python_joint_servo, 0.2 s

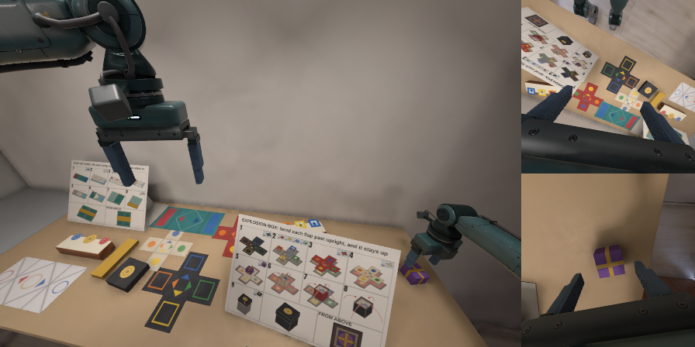R joints 34 61 -32 63 67 -84 -13, 440 -567 885, -1 0 -100, 4 -100 0, 82. L joints 133 37 -102 101 -54 98 -117, 390 146 1276, 0 0 -100, 0 100 0, 110. Torso joints 480. Base. Camera 120 -6 1433, 86 -6 -50, -7 -100 0
right.servo_j([0.588, 1.072, -0.560, 1.098, 1.164, -1.467, -0.218])
right.gripper.move(0.082)
left.servo_j([2.324, 0.652, -1.778, 1.766, -0.941, 1.716, -2.043])
left.gripper.move(0.110)
torso.move(0.480)
base.move(0.000, 0.000, 0.000)

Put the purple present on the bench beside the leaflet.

right.servo_j([0.579, 1.026, -0.569, 1.019, 1.142, -1.413, -0.235])
